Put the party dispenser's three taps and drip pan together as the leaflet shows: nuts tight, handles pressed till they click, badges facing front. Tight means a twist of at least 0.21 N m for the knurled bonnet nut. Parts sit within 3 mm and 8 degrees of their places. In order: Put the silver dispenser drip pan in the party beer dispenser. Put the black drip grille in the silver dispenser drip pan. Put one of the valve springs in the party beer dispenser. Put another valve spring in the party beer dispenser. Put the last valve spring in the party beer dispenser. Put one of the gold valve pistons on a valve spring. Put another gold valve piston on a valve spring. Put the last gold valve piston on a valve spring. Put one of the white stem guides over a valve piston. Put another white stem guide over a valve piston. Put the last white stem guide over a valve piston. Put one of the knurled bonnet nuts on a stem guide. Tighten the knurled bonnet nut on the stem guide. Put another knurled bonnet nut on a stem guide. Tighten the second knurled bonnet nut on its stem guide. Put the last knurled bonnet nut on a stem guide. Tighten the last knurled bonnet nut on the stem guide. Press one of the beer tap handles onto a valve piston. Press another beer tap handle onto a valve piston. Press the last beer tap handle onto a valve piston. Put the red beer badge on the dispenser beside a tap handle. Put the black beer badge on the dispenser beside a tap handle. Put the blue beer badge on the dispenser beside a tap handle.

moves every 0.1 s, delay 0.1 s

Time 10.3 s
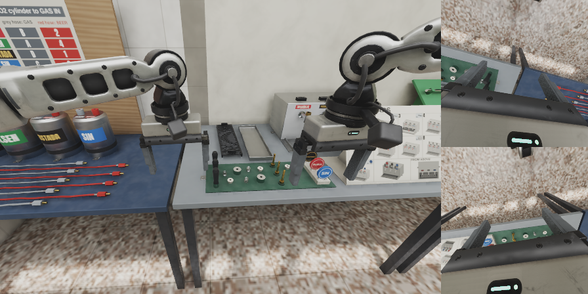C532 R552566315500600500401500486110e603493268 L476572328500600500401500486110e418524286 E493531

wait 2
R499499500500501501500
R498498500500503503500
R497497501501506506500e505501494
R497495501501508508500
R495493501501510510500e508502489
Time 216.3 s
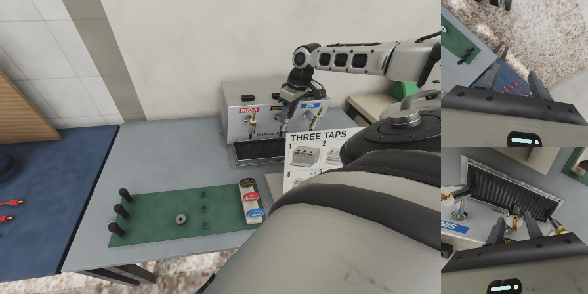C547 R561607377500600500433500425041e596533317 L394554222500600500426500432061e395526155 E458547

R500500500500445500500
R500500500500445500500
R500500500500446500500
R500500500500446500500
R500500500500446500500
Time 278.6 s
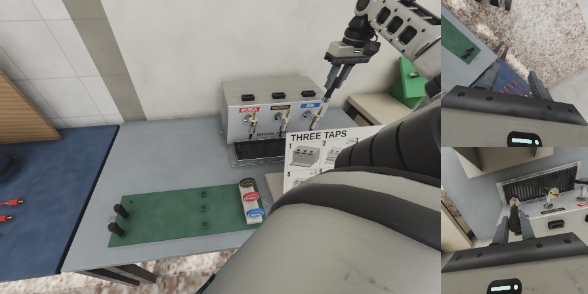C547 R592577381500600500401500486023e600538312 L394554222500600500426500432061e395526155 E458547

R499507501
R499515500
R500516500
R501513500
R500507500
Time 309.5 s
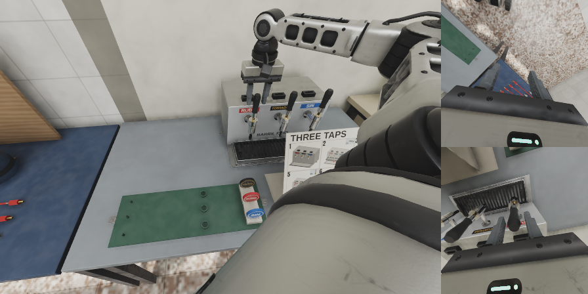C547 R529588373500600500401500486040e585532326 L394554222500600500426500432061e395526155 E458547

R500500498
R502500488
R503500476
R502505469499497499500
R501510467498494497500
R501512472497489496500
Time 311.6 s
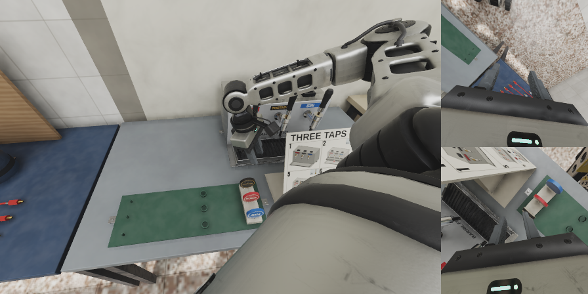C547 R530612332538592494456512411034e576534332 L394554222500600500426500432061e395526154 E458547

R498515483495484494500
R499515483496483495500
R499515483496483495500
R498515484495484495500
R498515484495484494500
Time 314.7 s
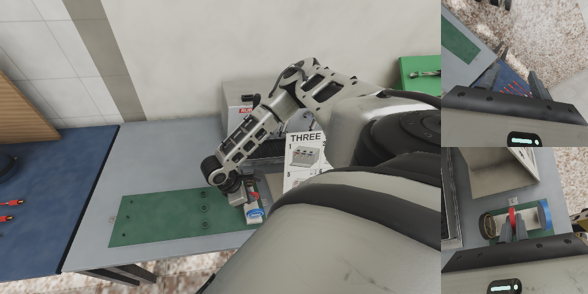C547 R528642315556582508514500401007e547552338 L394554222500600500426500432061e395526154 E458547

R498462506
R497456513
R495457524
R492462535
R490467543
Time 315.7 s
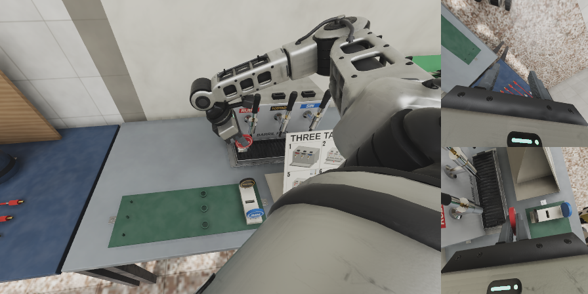C547 R520605347556583507513499401007e557534338 L394554222500600500426500432061e395526154 E458547

R491471546e489485501
R495471545
R500471545
R506472545
R514474543
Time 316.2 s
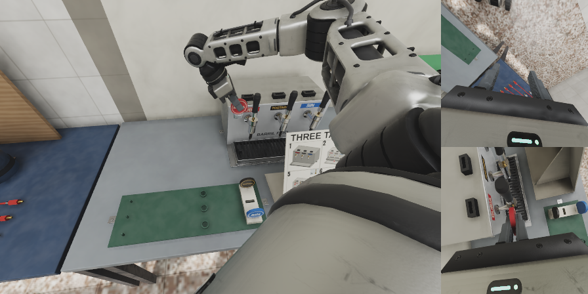C547 R517588372556583507513499401007e551527339 L394554222500600500426500432061e395526155 E458547

R520476538
R520481529
R516487520
R509494511
hold
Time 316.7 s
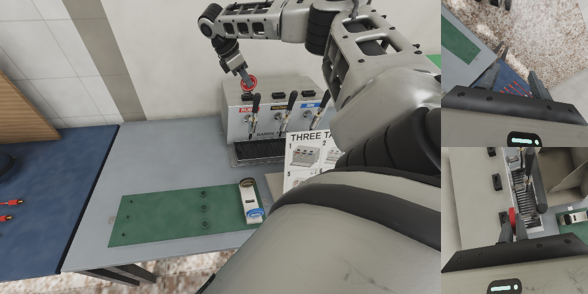C547 R526578388556583507514500401007e550525339 L394554222500600500426500432061e395526154 E458547

hold
hold
hold
R502502509
R505504518
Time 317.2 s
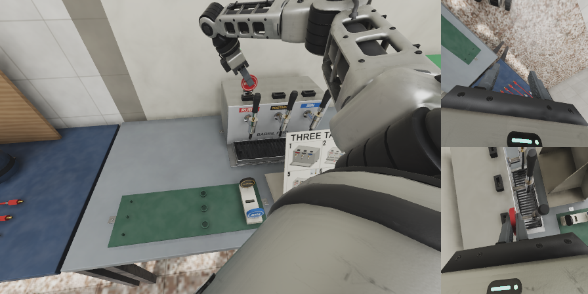C547 R526578389556582508514500401007e550525339 L394554222500600500426500432061e395526155 E458547

R506507521
R505510519
R502512513
R500512506e493503501
R500512502
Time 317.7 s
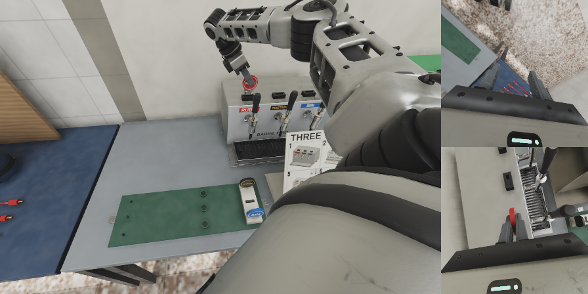C547 R528583398556582507514500401007e544528340 L394554222500600500426500432061e395526154 E458547

R500510501
R500507500
hold
hold
hold
R500504500
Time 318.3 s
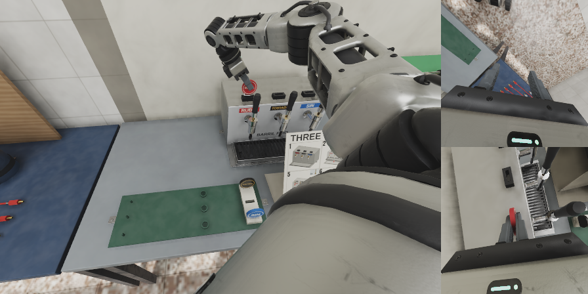C547 R528587398556582508514500401007e543529340 L394554222500600500426500432061e395526154 E458547

R500508500
R500507500
R500504500500500500517
hold
hold
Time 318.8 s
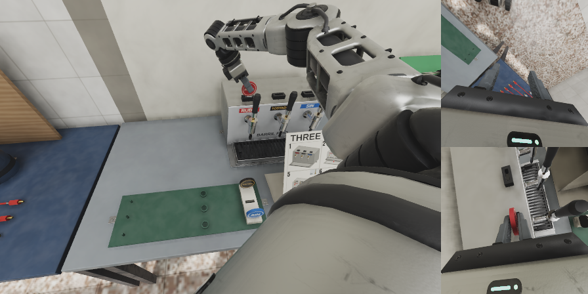C547 R528589398557582508514500401024e543530340 L394554222500600500426500432061e395526155 E458547

R500500500500500501500
R499498500
R500489500
R500477500
R498463499
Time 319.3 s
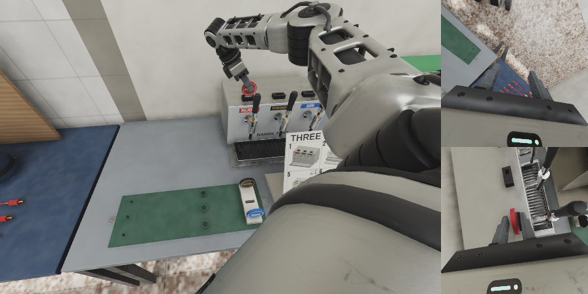C547 R528586398556582508514500401024e543530340 L394554222500600500426500432061e395526154 E458547

R495457498500500501500
R489467496499500507500
R484484493498500513500e509489497
R482500488498500516500e516495498
R482510482498500516500e523502498
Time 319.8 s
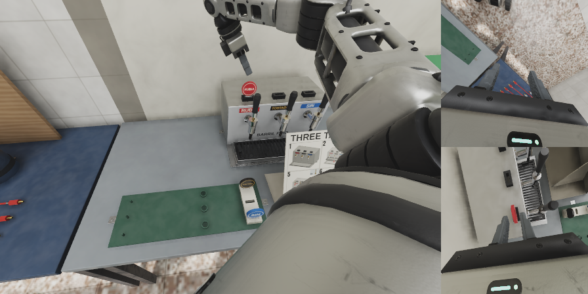C547 R522571396544589506514500401024e546522339 L394554222500600500426500432061e395526154 E458547

R487521473499500510500e527506497
R493529465499500503503
R499533461500500498500
R503534460500500496500
R505535461500500495500
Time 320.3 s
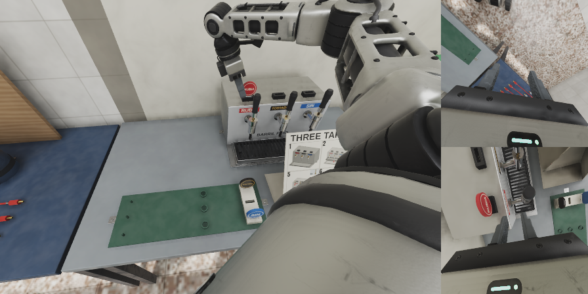C547 R518585378536593506514501401027e559526337 L394554222500600500426500432061e395526154 E458547

R506534461500501494500
R506534461500501495500
R506534461500500495500
R505534461500500495500
R505534461500500495500e494509502
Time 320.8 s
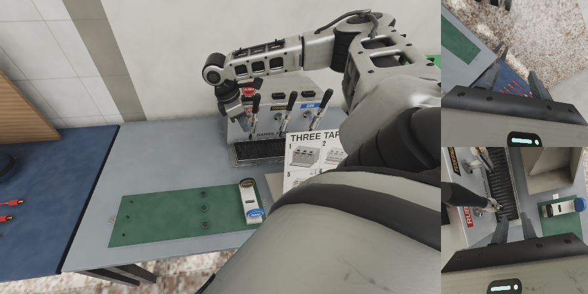C547 R522603357545589507514500401027e564532337 L394554222500600500426500432061e395526154 E458547

R505534461500500495500e491509503
R505534462500500495503e489513503
R506533462500500495500e487516503
R505530465500500495500e484515503
R504524472500500497500e485513502
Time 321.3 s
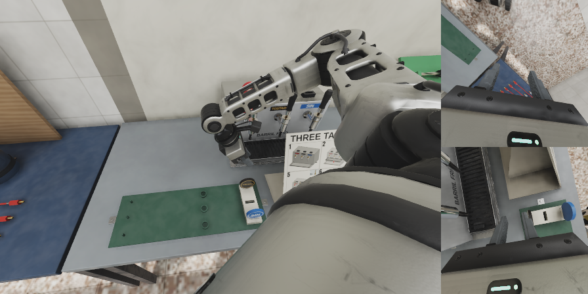C547 R525622336554584508514500401030e559539338 L394555222500600500426500432061e395526154 E458547

R502517480500500498500e489508502
R501509489e494505501
hold
hold
hold
R500509500
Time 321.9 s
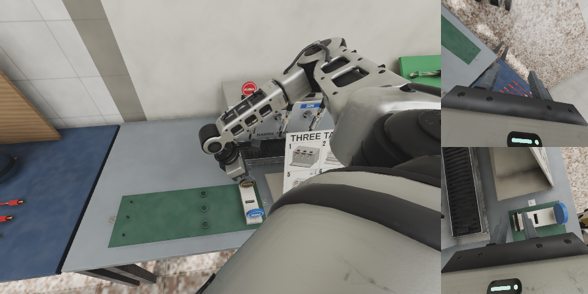C547 R526628329556583508514500401030e554543339 L394554222500600500426500432061e395526154 E458547

R500518499
R501523499
R500524499
R500522500
R500519500
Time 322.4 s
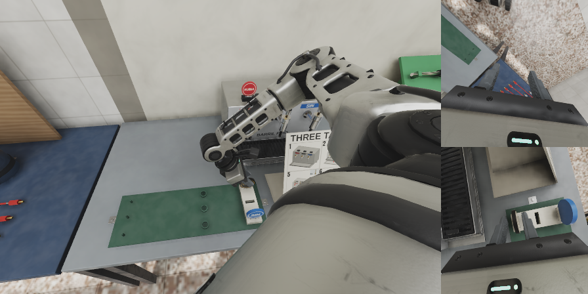C547 R526637328556582508514500401030e551548338 L394554222500600500426500432061e395526154 E458547

R500511500
hold
R500500500
R500500500500500500470
hold
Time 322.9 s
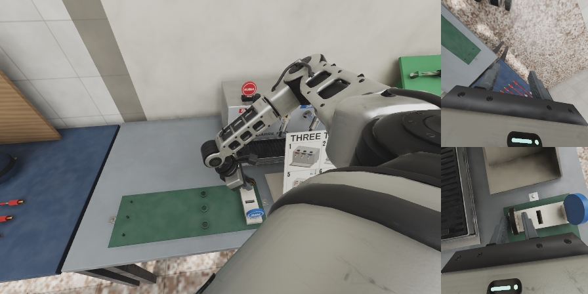C547 R526642328556583508514500401030e549550338 L394554222500600500426500432061e395526154 E458547

hold
hold
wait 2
R500489500
R500476500
R500464501
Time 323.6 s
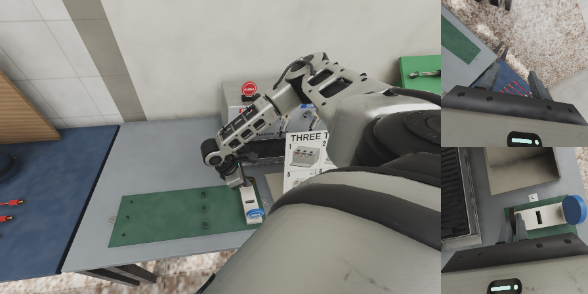C547 R526639328556583508514500401007e550550338 L394554222500600500426500432061e395526154 E458547

R502456503e516478500
R505453509e520476498
R508453515e523477496
R511456521
R513459526
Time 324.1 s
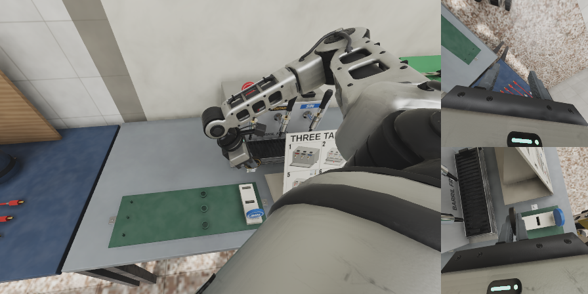C547 R528615333555583508514500401007e560538338 L394554222500600500426500432061e395526154 E458547

R515460529
R516462531
R516463532
R516464532
R516465533
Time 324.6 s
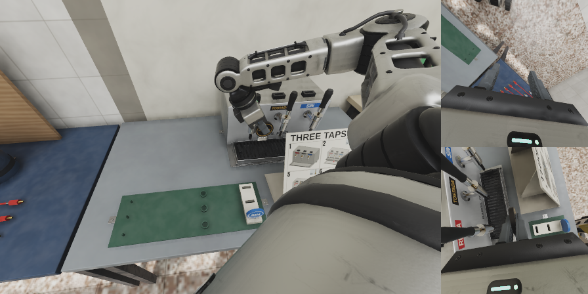C547 R536594350555583507514499401007e574532333 L394554222500600500426500432061e395526154 E458547

R517466534
R518470537
R519475539e502493498
R521483542e499494500
R521491544e495494502
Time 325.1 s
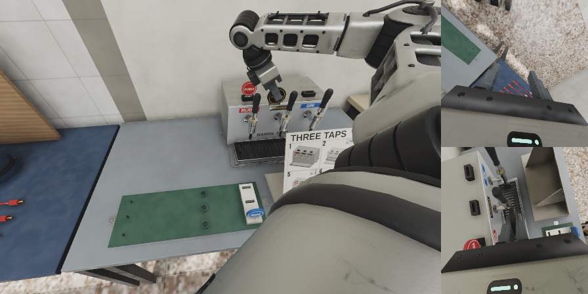C547 R546578370556583507514499401007e578529330 L394554222500600500426500432061e395526154 E458547

R521500544e491498505
R520504542e489500506
R516506533e489498505
R511504523e491498504
R505502513e495499502
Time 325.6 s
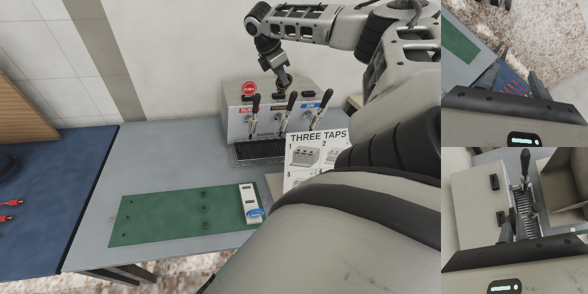C547 R556578391556583507513499401007e573527332 L394554222500600500426500432061e395526154 E458547

Re498500501
hold
hold
R503501509
R505504518
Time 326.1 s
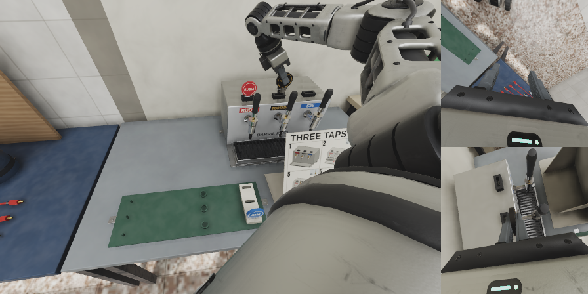C547 R557578393556583508514500401007e572527333 L394554222500600500426500432061e395526154 E458547

R505507521
R504510519
R502511513
R500512506
R500512502
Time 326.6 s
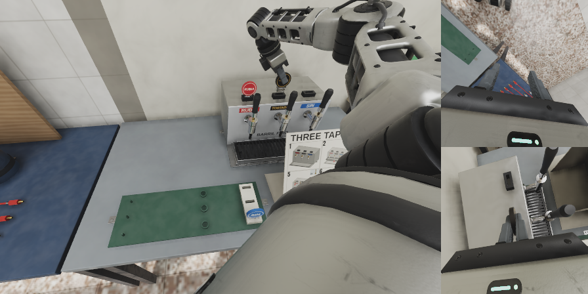C547 R559583402556583507514499401007e564528336 L394554222500600500426500432061e395526154 E458547

R500511501
R500507500
hold
hold
hold
R500504500
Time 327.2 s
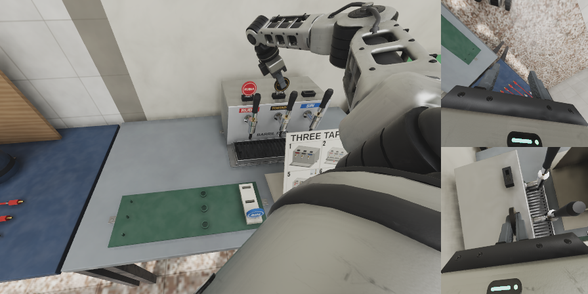C547 R559587403556583508514500401007e563530337 L394554222500600500426500432061e395526154 E458547

R500508500
R500507500
R500502500500500500517
hold
hold
R500500500
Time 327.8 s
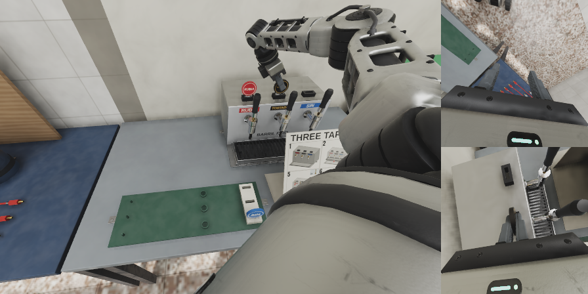C547 R559589403556583508514500401007e563531337 L394554222500600500426500432061e395526154 E458547

hold
hold
R500498500
R500488500
R499475500
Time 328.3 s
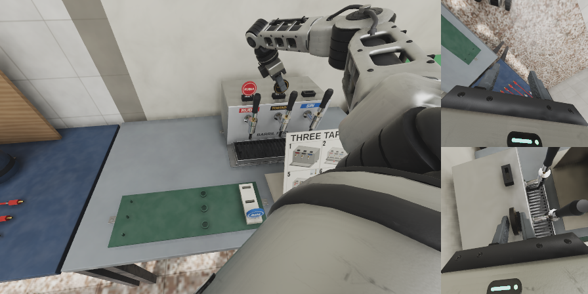C547 R559588402556583508514500401024e563531337 L394554222500600500426500432061e395526154 E458547

R499460499
R498452496
R491460482500500503500
R484474467499500507500e524492490
R479493458499500510500e529499487
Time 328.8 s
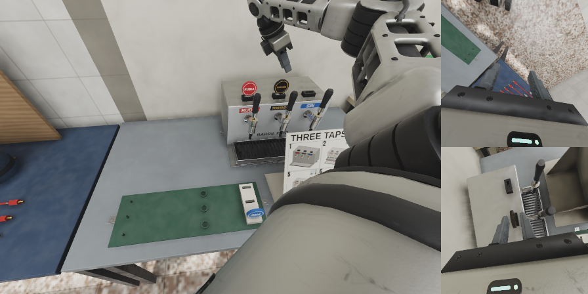C547 R556568397553584508514500401024e567525335 L394554222500600500426500432061e395526154 E458547

R475510453498501512500e529507486
R475521451497501512500e527511486
R477525452498500511503
R479528452498500509500
R481529452498501506500
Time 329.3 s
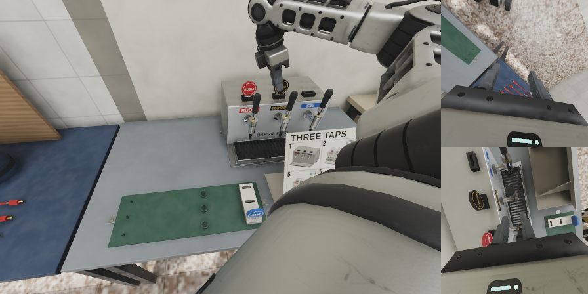C547 R544575372535593506515501401027e582528328 L394554222500600500426500432061e395526154 E458547

R485531453499501501500
R488532454499501497500
R490534455499500495500
R491535455500500495500
R492535455500500495500
